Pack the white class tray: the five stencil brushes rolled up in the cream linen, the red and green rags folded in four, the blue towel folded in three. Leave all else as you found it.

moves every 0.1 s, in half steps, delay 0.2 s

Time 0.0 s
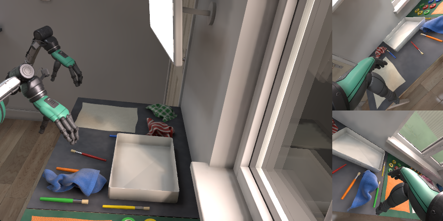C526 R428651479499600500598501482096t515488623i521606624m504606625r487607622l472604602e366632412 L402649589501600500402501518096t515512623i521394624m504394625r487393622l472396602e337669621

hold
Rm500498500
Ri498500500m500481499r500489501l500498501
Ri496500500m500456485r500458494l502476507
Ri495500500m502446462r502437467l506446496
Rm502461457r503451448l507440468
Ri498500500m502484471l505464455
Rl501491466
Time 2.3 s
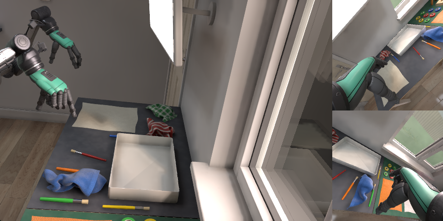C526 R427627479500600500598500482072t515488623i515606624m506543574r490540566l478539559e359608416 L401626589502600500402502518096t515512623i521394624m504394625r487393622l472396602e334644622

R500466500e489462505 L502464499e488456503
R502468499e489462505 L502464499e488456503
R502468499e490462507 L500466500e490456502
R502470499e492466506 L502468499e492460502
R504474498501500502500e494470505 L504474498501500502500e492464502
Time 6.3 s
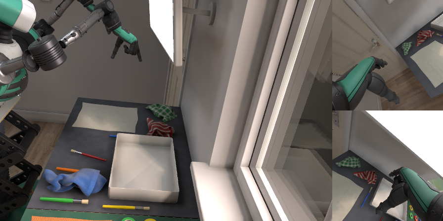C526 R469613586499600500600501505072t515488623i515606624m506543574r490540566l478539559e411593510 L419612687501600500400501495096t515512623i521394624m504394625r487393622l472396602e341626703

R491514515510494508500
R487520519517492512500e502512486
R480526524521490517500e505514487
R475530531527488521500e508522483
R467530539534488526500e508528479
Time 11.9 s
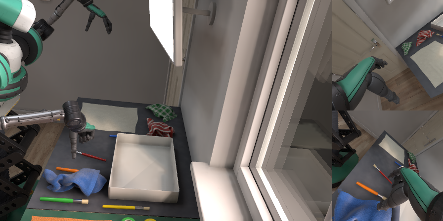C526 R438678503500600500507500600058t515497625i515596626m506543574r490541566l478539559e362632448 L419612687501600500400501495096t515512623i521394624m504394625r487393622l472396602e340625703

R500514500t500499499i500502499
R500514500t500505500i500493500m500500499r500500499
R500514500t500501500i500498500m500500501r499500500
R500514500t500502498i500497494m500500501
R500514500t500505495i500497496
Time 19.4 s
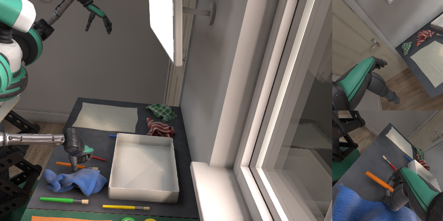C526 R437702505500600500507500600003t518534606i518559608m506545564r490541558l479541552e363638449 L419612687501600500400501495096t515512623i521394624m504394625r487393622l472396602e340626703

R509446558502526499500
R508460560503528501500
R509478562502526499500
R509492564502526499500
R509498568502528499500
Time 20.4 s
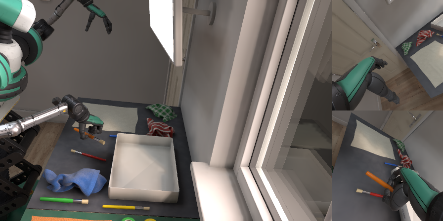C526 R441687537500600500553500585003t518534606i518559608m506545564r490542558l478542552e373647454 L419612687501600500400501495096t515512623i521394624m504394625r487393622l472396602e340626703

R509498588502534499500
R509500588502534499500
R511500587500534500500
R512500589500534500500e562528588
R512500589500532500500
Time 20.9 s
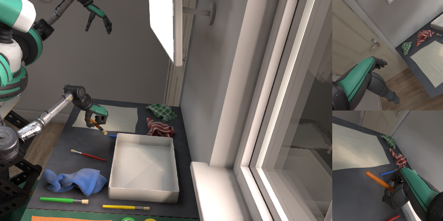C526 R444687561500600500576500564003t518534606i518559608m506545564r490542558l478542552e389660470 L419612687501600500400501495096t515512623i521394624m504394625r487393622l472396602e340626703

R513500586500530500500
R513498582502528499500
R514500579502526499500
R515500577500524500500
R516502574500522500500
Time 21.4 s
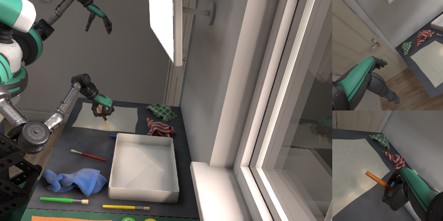C526 R447687584500600500592500539003t518534606i518559608m506545564r490542558l478542552e403666496 L419612687501600500400501495096t515512623i521394624m504394625r487393622l472396602e341626703

R519508570500520500500
R523518569500518500500e512490574
R526530567502516499500e506490572
R531540567502516499500e500494572
R532548565500514500500e498490569
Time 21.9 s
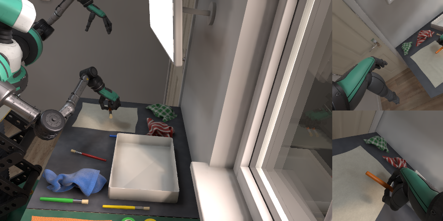C526 R452689604500600500598501520003t518534606i518559608m506545564r490542558l478542552e408665519 L419612687501600500400501495096t515512623i521394624m504394625r487393622l472396602e341626703

R529550559500512500500e504476562
R526544552502510499500e506464552
R521534541502508499500e507464543
R513518523e503478525
R505506506502502499500e501494506
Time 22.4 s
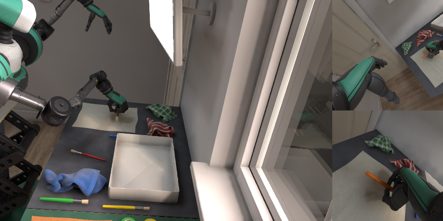C526 R461701622500600499600501506003t518534606i518559608m506545564r490542558l478542552e409657540 L419612687501600500400501495096t515512623i521394624m504394625r487393622l472396602e341626703

R500500500
hold
hold
R499504498
R497508497e504494494
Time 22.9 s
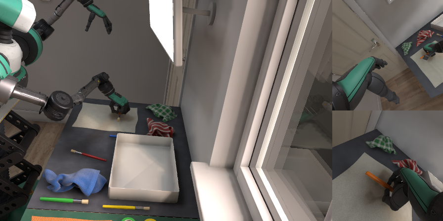C526 R462703624500600500600500504003t518534606i518559608m506545564r490542558l478542552e409657541 L419612687501600500400501495096t515512623i521394624m504394625r487393622l472396602e341626703

R496512495e507490492
R496512495e506492493
R496512495e504496494
R497512497e504496494
R497512497e505494496
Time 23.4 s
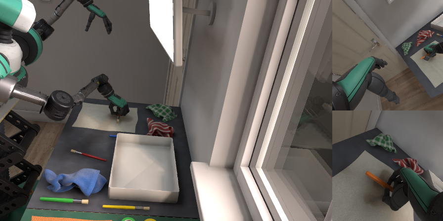C526 R461706623500600500600500504003t518534606i518559608m506545564r490542558l478542552e410656540 L419612687501600500400501495096t515512623i521394624m504394625r487393622l472396602e340626703

R497508497e505494496
Re503496497
hold
hold
Rt500502499i500498499
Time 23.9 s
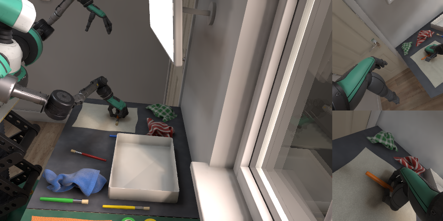C526 R460708622500600500600500504003t518534606i518559608m506545564r490542558l478542552e411654538 L419612687501600500400501495096t515512623i521394624m504394625r487393622l472396602e341626703

Rt499500500i500499500
Rt500499500i500501500
Rt500498500i500502500
R500500500t501497500i500502500
Rt500497500i499503500
Rt500497500i499504500m500499502r500500502l500499502
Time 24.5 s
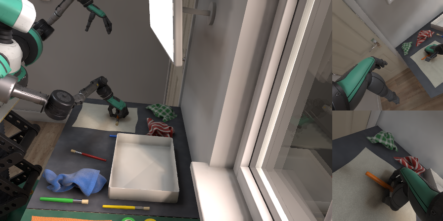C526 R460708622500600500600500504006t517532606i518561608m506545564r490542558l478542552e411654538 L419612687501600500400501495096t515512623i521394624m504394625r487393622l472396602e341626703

Rm500499505r500499504l500498504
Ri500502500m500500506r500500504l500500503
Rm500500506r500500504l500500503
Rm500500505
Rr500500502l500500502
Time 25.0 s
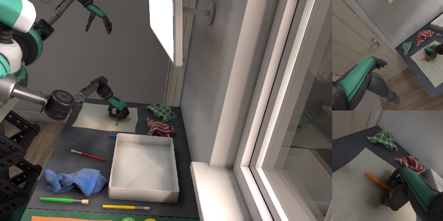C526 R460708622500600500600500504011t517528606i517565608m506544570r490541562l478541556e411654539 L419612687501600500400501495096t515512623i521394624m504394625r487393622l472396602e341626703

Rr500500502
hold
Rl501499501
R500494500r500499501
R500484500e507486497
R500474500l500499501e511474495
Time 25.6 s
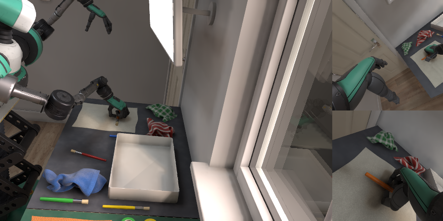C526 R460708622500600500600500504011t517528606i518565608m506544574r490541566l478540559e411654539 L419612687501600500400501495096t515512623i521394624m504394625r487393622l472396602e341626703

R499468498e511472495
R499468498e507478497
R500474500
R500480500
hold
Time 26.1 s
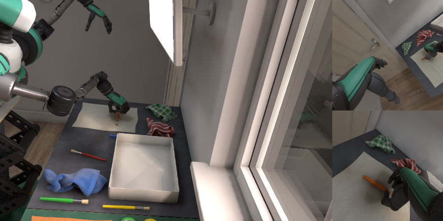C526 R460701622500600500600500504011t517528606i518565608m506544574r490540566l478539559e413649538 L419612687501600500400501495096t515512623i521394624m504394625r487393622l472396602e341626703

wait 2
Rt500499502i499502502
Rt501493509i498509510
Rt501482516i497524516
Rt500468515i499531513
Rt498471508i500524505
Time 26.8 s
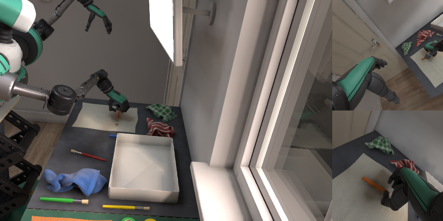C526 R460700622500600500600500504015t518526610i516569613m506544574r490540566l478539559e414648538 L419612687501600500400501495096t515512623i521394624m504394625r487393622l472396602e340626703

R500498500t497479500i501513499
Ri500506498
hold
hold
hold
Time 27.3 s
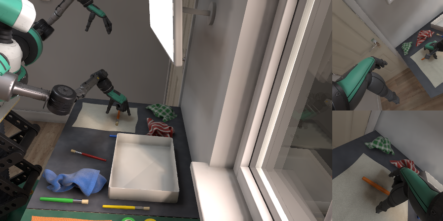C526 R460699622500600500600500504069t516489623i515604624m506544574r490540566l478539559e414648538 L419612687501600500400501495096t515512623i521394624m504394625r487393622l472396602e340626703

hold
R496486482500502500500t499502501i500501500
R490470463500506500500t499505501i500499500
R487460451500508500500t500504501
R487456447500510500500i500496501
R485452443500510500500t500503501i500495501e512484449
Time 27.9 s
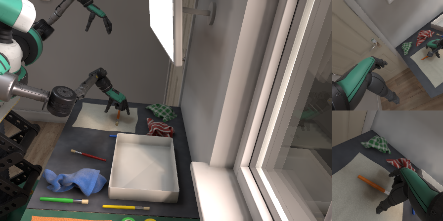C526 R459695617500600500600500501067t515490624i515602625m506544574r490540566l478539559e415648534 L419612687501600500400501495096t515512623i521394624m504394625r487393622l472396602e340626703

R483452439500510500500t500506502i500492502m500500498r500500498l501501498e509482448
R485454434500512500500t500504500i500497500m500500501r501500500l501500500e506486447
R485458434499514503500i500498499m500500501e503488448
R485468432499514503500t500500499r500500501
R487476433498514501500t500502500i500498500
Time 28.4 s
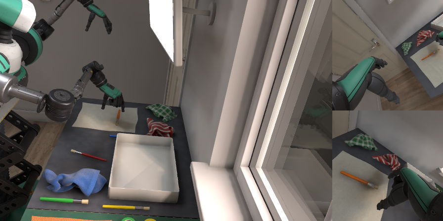C526 R455683599501600500599500490057t515497625i515595626m506544574r491540566l479539559e417644517 L419612687501600500400501495096t515512623i521394624m504394625r487393622l472396602e341626703

R488488431498514501500t499500500
R490492430501516502500t500505501i500493501m500500499r500500499l500500499
R491496427499518503500t500501500i500498500m499500500r500501500l500501500e489500448
R489498424498520501500t500502500i500498500m499500500r500501500l500500501e487496447
R490496421498522501500t500501499m500500501r500500501l500500501e485492443
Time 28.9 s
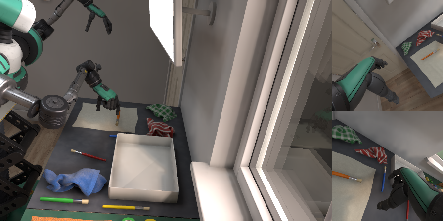C526 R452679582500600501597500477052t515500625i515590626m506544574r490540566l479539559e416645505 L419612687501600500400501495096t515512623i521394624m504394625r487393622l472396602e341626703

R489496419500524500500i500497500e484476441
R491496418500524500500t500503500e483460438
R492496416499524503500t500505500i500497500e480450437
R493498413499526503500e475450441
R493498413498528501500t500504500i500497500e470468443
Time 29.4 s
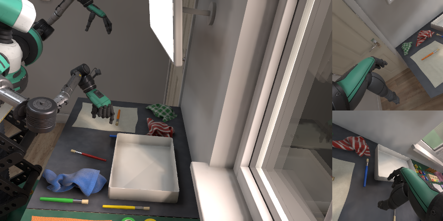C526 R449678558500600500589500455047t515503625i515587626m506544575r490540567l479539560e410637485 L419612687501600500400501495096t515512623i521394624m504394625r487393622l472396602e341626703

R493496413500528500500t500504500e464486446
R492498411500528500500i500497500m500500499r500500499l500500499e461494448
R492498411499528503500t500501500i500499500l501500500
R493496413499528503500t500504500i500497500l501500500
R493498413498528501500
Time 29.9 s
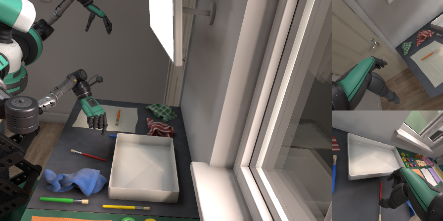C526 R447678537501600500576500435040t515509625i515584626m506544574r490540566l479539559e402632473 L419612687501600500400501495096t515512623i521394624m504394625r487393622l472396602e340626703

R491498414498528501500t500504500i500496500
R492498416500528500500t500500499i500499500
R493498417500528500500t500505499i500495499m500500499r500500499l500500499
R493498422498526501500t500501500i500498500m500500501r499500500l499500500e457490469
R494498424498524501500t500502501i500498500m500500501e459488473
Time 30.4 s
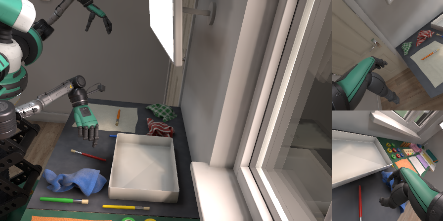C526 R445677513500600501557501418034t515512624i515580626m506544574r490540566l479539560e390632461 L419612687501600500400501495096t515512623i521394624m504394625r487393622l472396602e340626703

R493498426500524500500t500506500i500494499m500500499r500500499l500500499e461490478
R491500432500522500500t500504500i500497500m501500500r500500501l501500500
R492500435498520501500i500498500m500499500r500500501
R491500438498520501500t500505500i500495500m500500498r500500498l500500499
R490504441500518500500t500499500i500499500m499500500r501500500l500500501
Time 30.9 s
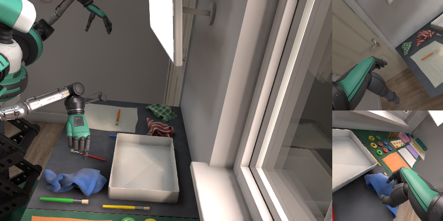C526 R444677494500600501537501407025t515518624i515574625m507543574r490540566l479539559e378629453 L419612687501600500400501495096t515512623i521394624m504394625r487393622l472396602e341626703

R489510443499518498500t500505499i500496499m500501500r500500499l500500499
R489518446497516499500t500501500i499500500m500500502r500500501l500500501
R489526448500516500500t500503500i500497500m500500501
R490532450500516500500t500500501i500500501
R488534450500516500500t500502500i500499500
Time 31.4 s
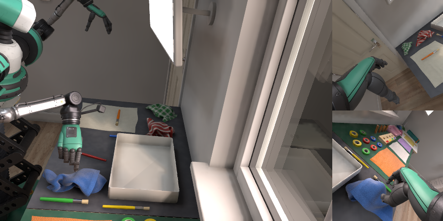C526 R441680478500600500521500402020t515522624i515571625m506543574r490540565l478539559e369629450 L419612687501600500400501495096t515512623i521394624m504394625r487393622l472396602e341626703

R488536455500514500500t500507499i500494499m500500498r500501498l501500498
R491534460500512500500t500504500i500497500m500501500r500500501l501500500
R492530464498510501500t500503500i500497500r499500500
R493522470500508500500t500499500i500500501m500500502r500500501l500500501
R494512483t500499500m500500501
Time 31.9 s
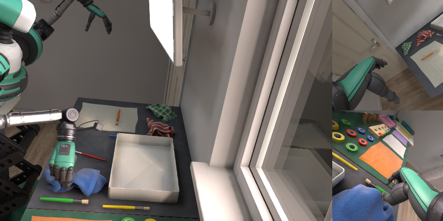C526 R438690465500600500507500400013t515527624i515567625m506544573r490540566l479539559e363629448 L419612687501600500400501495096t515512623i521394624m504394625r487393622l472396602e341626703

R498504495500502500500
hold
hold
hold
hold
R501498502
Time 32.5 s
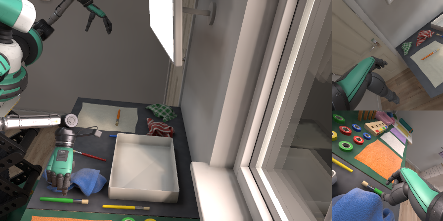C526 R438692463500600500505500400014t515526624i515567626m506544574r490540566l479539560e362629448 L419612687501600500400501495096t515512623i521394624m504394625r487393622l472396602e341626703

hold
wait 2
R498510501
R495522502
R492530502
R492532502
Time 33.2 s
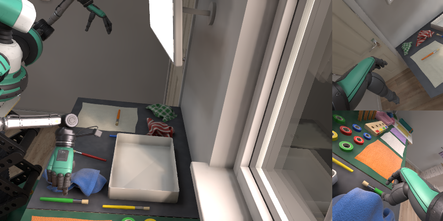C526 R437693463500600500505500400014t515526624i515567626m506544574r490540566l479539560e363629448 L419612687501600500400501495096t515512623i521394624m504394625r487393622l472396602e341626703

R495530502
R496526502
R498520501
R500512500
R500510500
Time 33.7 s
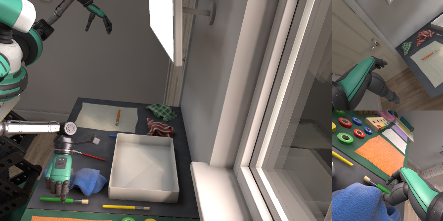C526 R436701464500600500505500400014t515526624i515567626m506544574r490540566l479539560e363631448 L419612687501600500400501495096t515512623i521394624m504394625r487393622l472396602e341626703

R500508500500498500500
R500508500
R498506501
hold
R500500500
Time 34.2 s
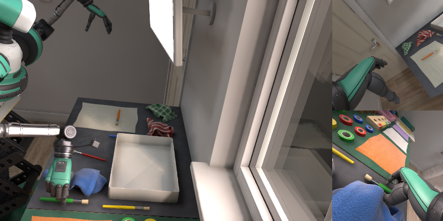C526 R436704464500600500505500400014t515526624i515567626m506544574r490540566l479539560e363631448 L419612687501600500400501495096t515512623i521394624m504394625r487393622l472396602e341626703

hold
hold
R500500500
R500502500
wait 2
Ri500500499
hold
Rt500504501i500494500
Rt500504500i500496500
Rt500505500i500496500
Rt500506500i500495500
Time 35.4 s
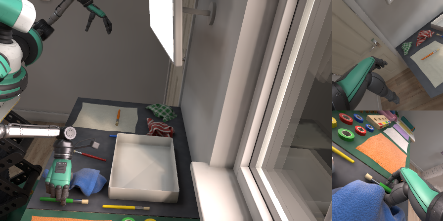C526 R436705464500600500506500400013t515527624i515566625m506544574r490540566l479539560e363631448 L419612687501600500400501495096t515512623i521394624m504394625r487393622l472396602e341626703

hold
Rt500505500i501495500
Rt500503499
Rt500509498i501492498m500500498r500500499l500500499
Rt501512496i502489496m500500497r500500497l501500497
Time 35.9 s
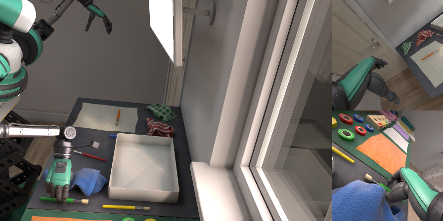C526 R436704464500600500505500400005t515532625i516560626m506544574r490540566l479539560e363631448 L419612687501600500400501495096t515512623i521394624m504394625r487393622l472396602e341626703

Rt501511497m500500497
Rm500500497r500500497l501501497
Rm500500497r500500497
Rm500500497r500500497l500500498
Rm500500497r500500497l500500498
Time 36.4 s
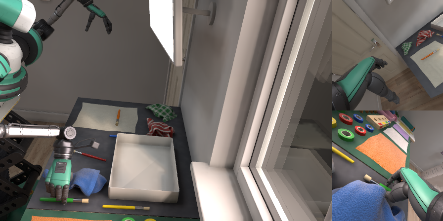C526 R436704464500600500505500400003t515534625i517559626m506544571r490540563l479539556e363631448 L419612687501600500400501495096t515512623i521394624m504394625r487393622l472396602e341626703

hold
R500498500m500500497r500501497l500501498
R500492500
R500486500m500500497l500501498
R500482500i501490497r499501499
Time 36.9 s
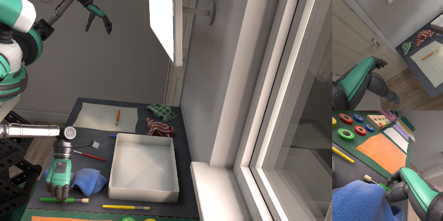C526 R436704464500600500505500400003t515534625i517559626m506544566r490541558l479540553e363631448 L419612687501600500400501495096t515512623i521394624m504394625r487393622l472396602e341626703

R500480500
R500478500m500501499r499501499l500501499
R500468500
R501454502500498500500
R505440506500496500500
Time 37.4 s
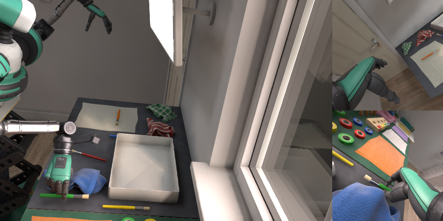C526 R436699464500600500506500400003t515534625i517559626m506545563r490542556l478542551e362630448 L419612687501600500400501495096t515512623i521394624m504394625r487393622l472396602e341626703

R507430510500492500500
R510432513500490500500
R511444515500490500500
R512462521498488501500
R510480526498486501500
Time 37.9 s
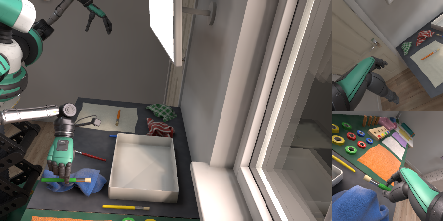C526 R438682466500600500512500401003t515534625i517559626m506545563r490542556l478542551e361628448 L419612687501600500400501495096t515512623i521394624m504394625r487393622l472396602e341626703

R509488535497484499500
R507492545497484499500
R509494558497480499500e527498507
R508494567497478499500
R508492575497478497500
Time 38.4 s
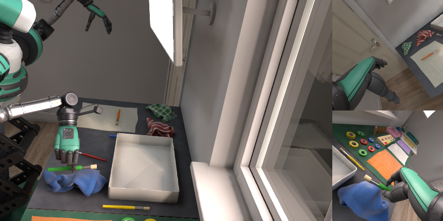C526 R440678475500600498526498403003t515534625i517559626m506545563r490542556l478542551e365628448 L419612687501600500400501495096t515512623i521394624m504394625r487393622l472396602e341626703

R507496583495478498500
R509496586495476498500
R507496592495474498500
R507496593494474496500e561506532
R506498594494474496500e563504537
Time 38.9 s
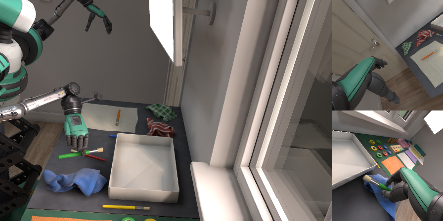C526 R443676497503600494547493412003t515534625i517559626m506545563r490542556l478542551e377630453 L419612687501600500400501495096t515512623i521394624m504394625r487393622l472396602e340626703

R506498594496474495500e561506542
R506498594496476495500e561504547
R507498592495476494500e558498550
R507498587495476494500e555492552
R506500585496476495500e550484552
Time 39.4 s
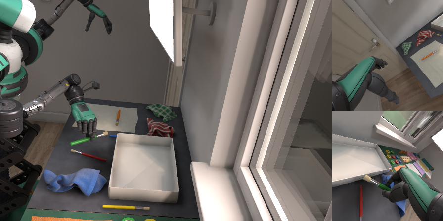C526 R445676522509599489566486426003t515534625i517559626m506545563r490542556l478542551e394632464 L419612687501600500400501495096t515512623i521394624m504394625r487393622l472396602e341625703

R507500583496476495500e547472555
R507502583495478494500e544472559
R509504586497478493500e542486562
R508504591497476493500e537498567
R508506591496474491500e533502568
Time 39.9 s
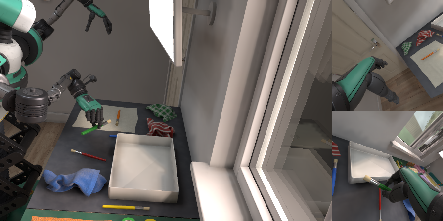C526 R447676545517598487579478443003t515534625i517559626m506545563r490542556l478542551e408627479 L419612687501600500400501495096t515512623i521394624m504394625r487393622l472396602e341626703

R507508592495474489500e530502570
R507512592495476489500e526504572
R507510592498476490500e520502568
R507512592498476490500e515504568
R508512589497476488500e512504565
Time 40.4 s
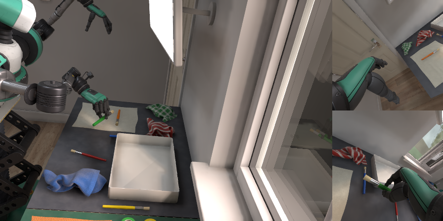C526 R450678570529595487588469463003t515534625i517559626m506545563r490542556l478542551e417627499 L419612687501600500400501495096t515512623i521394624m504394625r487393622l472396602e341626703

R508514584499478489500e507504563
R506514581499478489500
R506514576499480489500
R506516572500482491500
R506518566498482492500e499508547
